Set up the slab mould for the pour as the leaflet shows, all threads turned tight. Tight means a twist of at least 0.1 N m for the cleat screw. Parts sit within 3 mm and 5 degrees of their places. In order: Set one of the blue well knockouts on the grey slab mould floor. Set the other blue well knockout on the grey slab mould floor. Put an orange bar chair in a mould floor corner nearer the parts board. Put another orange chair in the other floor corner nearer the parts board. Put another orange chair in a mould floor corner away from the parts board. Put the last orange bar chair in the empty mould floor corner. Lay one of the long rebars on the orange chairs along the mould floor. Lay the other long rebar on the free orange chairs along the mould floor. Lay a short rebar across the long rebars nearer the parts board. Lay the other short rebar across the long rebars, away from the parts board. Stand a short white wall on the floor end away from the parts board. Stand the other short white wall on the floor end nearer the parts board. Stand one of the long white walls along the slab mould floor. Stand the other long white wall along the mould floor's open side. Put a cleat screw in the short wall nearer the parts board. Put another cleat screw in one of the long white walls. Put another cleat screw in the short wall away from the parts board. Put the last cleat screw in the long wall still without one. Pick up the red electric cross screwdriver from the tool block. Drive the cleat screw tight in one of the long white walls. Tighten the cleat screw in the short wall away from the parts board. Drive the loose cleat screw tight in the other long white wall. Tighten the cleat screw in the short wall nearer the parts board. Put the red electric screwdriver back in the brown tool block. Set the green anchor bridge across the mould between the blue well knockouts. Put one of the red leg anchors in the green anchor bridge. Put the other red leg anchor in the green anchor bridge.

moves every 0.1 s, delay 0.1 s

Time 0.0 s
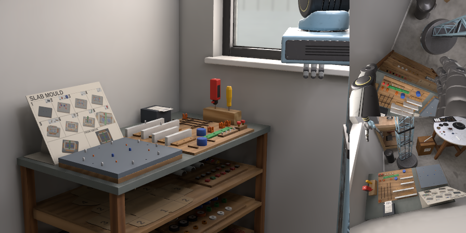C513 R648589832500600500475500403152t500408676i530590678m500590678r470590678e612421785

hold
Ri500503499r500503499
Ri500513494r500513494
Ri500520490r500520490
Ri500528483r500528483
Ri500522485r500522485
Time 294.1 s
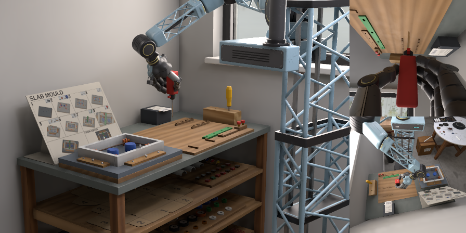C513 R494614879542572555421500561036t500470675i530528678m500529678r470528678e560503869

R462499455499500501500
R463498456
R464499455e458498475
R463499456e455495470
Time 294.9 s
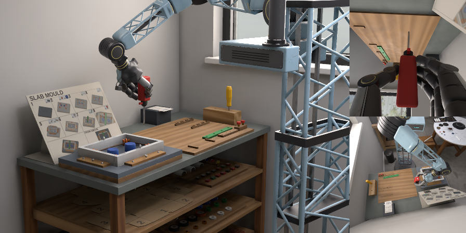C513 R463614843542573554421500561036t500470675i530528678m500529678r470528678e523503848

R463498456499499501500e463498463
R463499455e468508467
R464499457e469511466
R464499456e466500456
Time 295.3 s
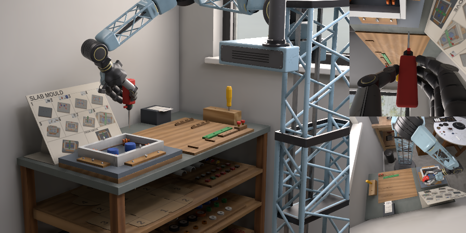C513 R448614825541574554421500561036t500470675i530528678m500529678r470528678e508504834

R463498455
R463498455500500501500
R464500457e476514460
R467501460e478519462
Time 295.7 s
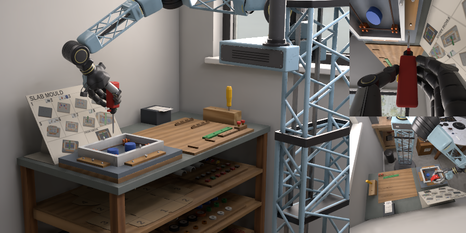C513 R430614805541574553421500561036t500470675i530528678m500529678r470528678e492508811

R474506467
R482509478
R492507490
R498502498
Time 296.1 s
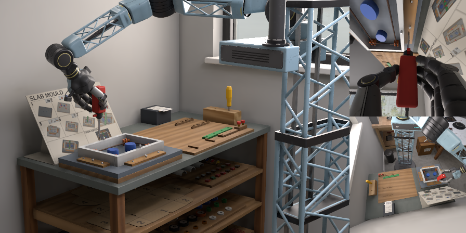C513 R421616793541574553421500561036t500470675i530528678m500529678r470528678e486513801

hold
hold
R500504502
R500508504
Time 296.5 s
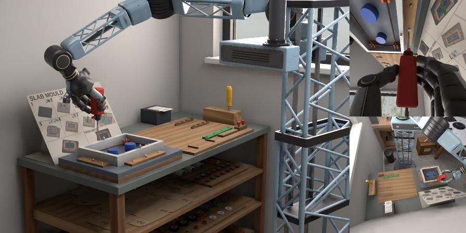C513 R420617793541574553421500561036t500470675i530528678m500529678r470528678e486514800

R501509504
R502506503
R502504502
R501503502
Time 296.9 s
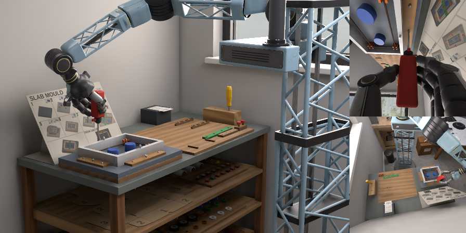C513 R421621794541574553421500561036t500470675i530528678m500529678r470528678e486516800

R500504501
R500505500
R501506500
hold
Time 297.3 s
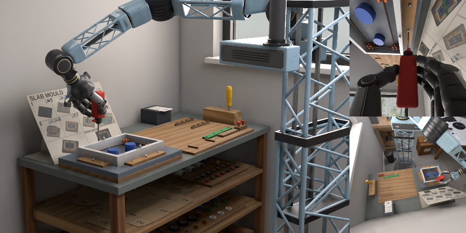C513 R421621794541574553421500561036t500470675i530528678m500529678r470528678e486516800

hold
R500504500
R500504500499500500500
hold
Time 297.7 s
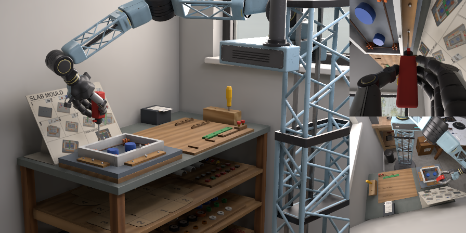C513 R421622794541574553421500561036t500470675i530528678m500529678r470528678e486516800

hold
R500505500
hold
R501505500
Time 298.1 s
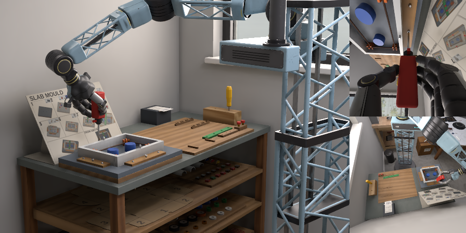C513 R421622794541574553421500561036t500470675i530528678m500529678r470528678e486517800

hold
hold
R500505500
hold
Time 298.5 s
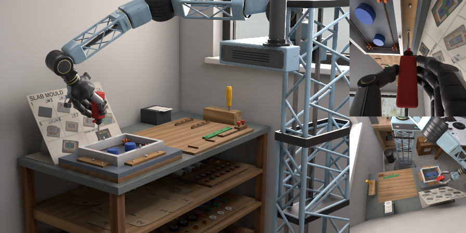C513 R421622794541574553421500561036t500470675i530528678m500529678r470528678e486517800

hold
hold
R501505500
hold
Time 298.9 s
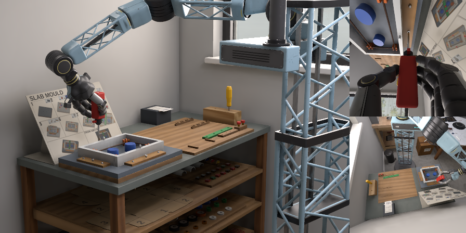C513 R421622794541574553421500561036t500470675i530528678m500529678r470528678e486517800

hold
hold
hold
R500505500
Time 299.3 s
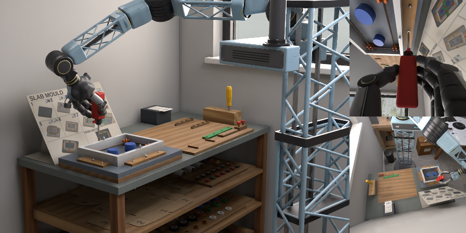C513 R421622794541574553421500561036t500470675i530528678m500529678r470528678e486517800

hold
hold
R501505501
hold
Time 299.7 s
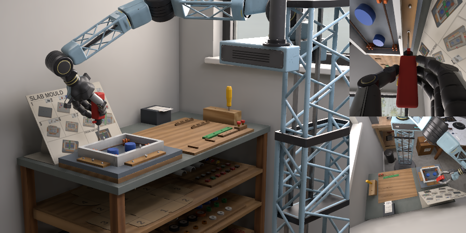C513 R421623794541574553421500561036t500470675i530528678m500529678r470528678e486517800

hold
hold
hold
R501505500
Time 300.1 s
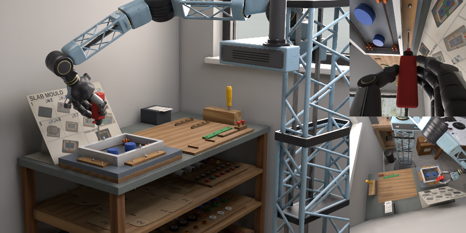C513 R421623794541574553421500561036t500470675i530528678m500529678r470528678e486517800

hold
hold
R500505500
hold
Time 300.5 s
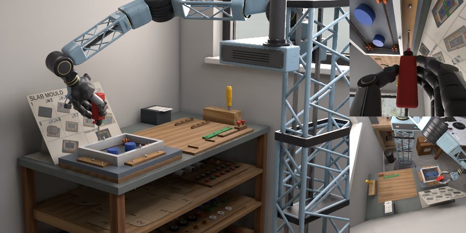C513 R421623794541574553421500561036t500470675i530528678m500529678r470528678e486517800

hold
hold
hold
R500505500
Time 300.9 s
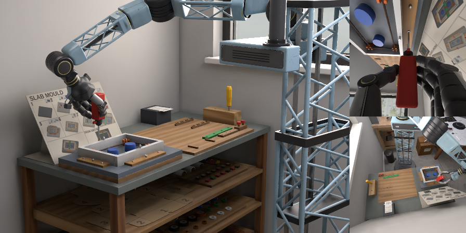C513 R421623794540574553420500560036t500470675i530528677m500529678r470527677e486517800

hold
R500505501r500486497
Re501508503
hold
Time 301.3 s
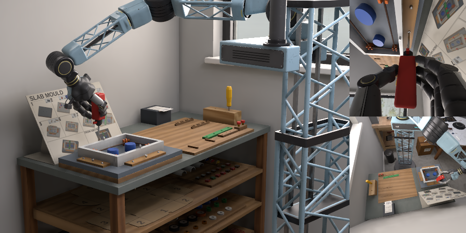C513 R421623794540574554420500559036t500469675i530526677m500528677r470526677e486517800

hold
hold
R501502501
R501499501500501501500
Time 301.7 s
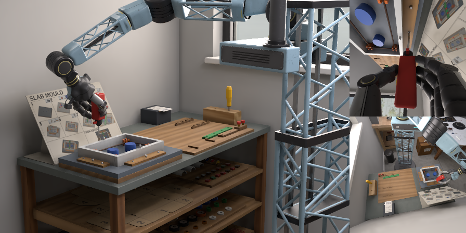C513 R421623794540574554420501559036t500469675i530526677m500528677r470526678e486518801

R501498501500498501500
R501498500500495500500
R501497500501494500500
R501495500501494500500
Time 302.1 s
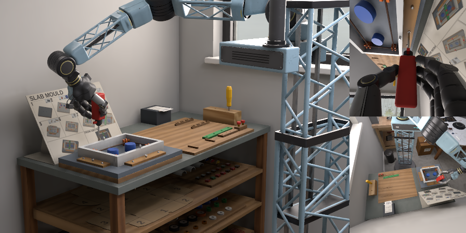C513 R421623794536574556416500554036t500469675i530527677m500528677r470526678e487515802

R501485498500496500500
R501475494500498500500
R500470482500498501500e500481497
R502475469500498500500e497486490
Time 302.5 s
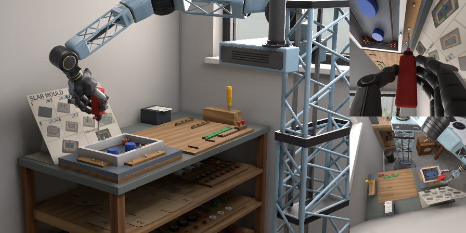C513 R421616793533574558413500550036t500469675i530527677m500528677r470526678e487510802

R502483457500497500500
R502491449501496500500e489484465
R502495445501495500500
R502495445500495500500
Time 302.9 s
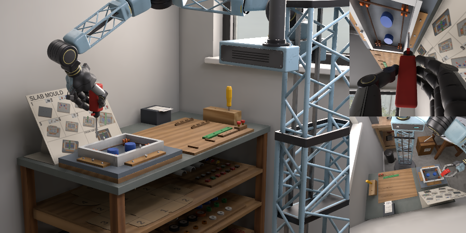C513 R422610775530574560411499545036t500469675i530527677m500528677r470526678e485504795

R504498446500496499500
R503501449500496500500e490506467
R503508454500497500500e492511472
R502514462e493516476
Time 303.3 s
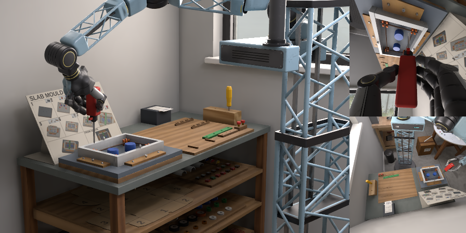C513 R422610753526574562408499540036t500469675i530527677m500528677r470526678e481503780

R502518473500499500500
R501518481
R501512490
hold
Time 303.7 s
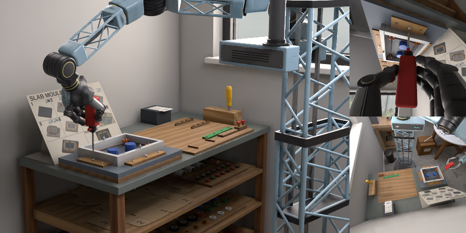C513 R423618743526574563408499539036t500469675i530527677m500528677r470526678e478510771

hold
R501499500
hold
hold
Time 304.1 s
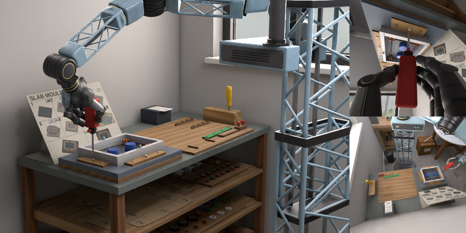C513 R423618742525574562408499539036t500469675i530527677m500528677r470526678e478510770

R499502499
R499506499
R500507500
R501505502m500484496r500486495
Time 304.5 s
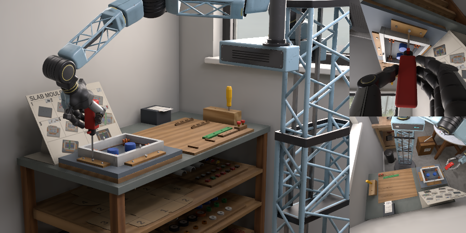C513 R423620742525574562408499539036t500469675i530527677m500528677r470526678e478511770

R501503502
R501503501
R500504500
R500504500
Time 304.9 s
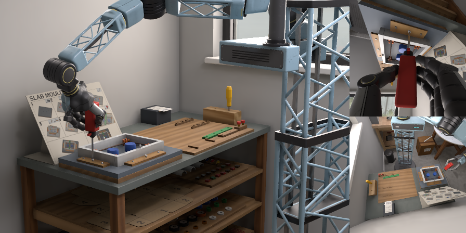C513 R423622743525574562408499539036t500469675i530527677m500528677r470526678e478512770

hold
hold
hold
hold
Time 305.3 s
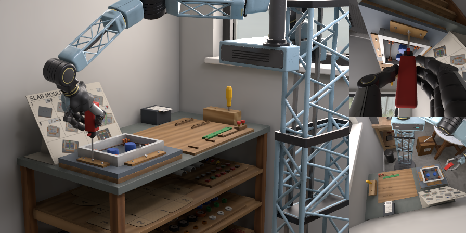C513 R423622742525574563408499539036t500469675i530527677m500528677r470526678e478513769

R501504502
hold
hold
R500504501
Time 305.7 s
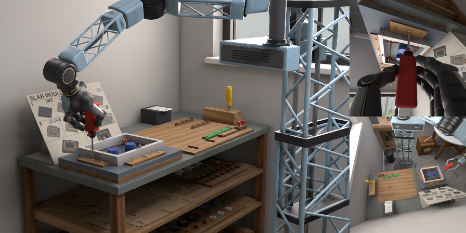C513 R423622743525574563408499539036t500469675i530527677m500528677r470526678e478513769

hold
R501505501
hold
hold
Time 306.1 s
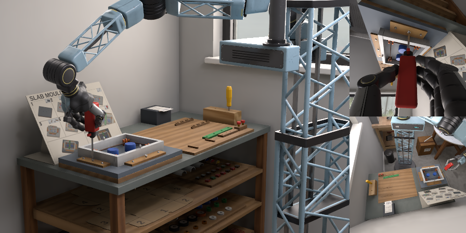C513 R423622743525574563408499539036t500469675i530527677m500528677r470526678e478513769

hold
hold
hold
hold
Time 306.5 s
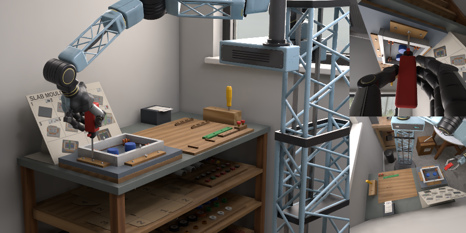C513 R423622743525574563408499539036t500469675i530527677m500528677r470526678e478513769

hold
R501505501
hold
hold
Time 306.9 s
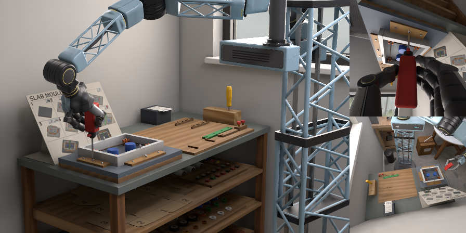C513 R423622743525574563408499539036t500469675i530527677m500528677r470526678e478513769

hold
hold
hold
hold
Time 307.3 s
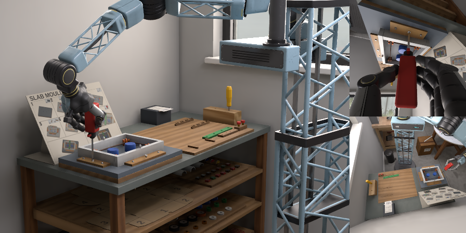C513 R423622743525574563408499539036t500469675i530527677m500528677r470526678e477513769

R500505501
hold
hold
hold
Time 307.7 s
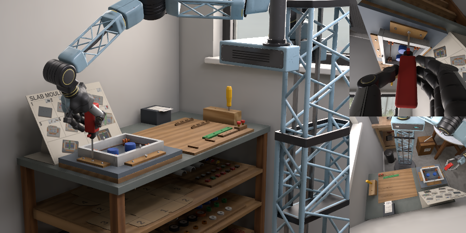C513 R423623742525574563408499539036t500469675i530527677m500528677r470526678e477513769

hold
R501505502
hold
hold
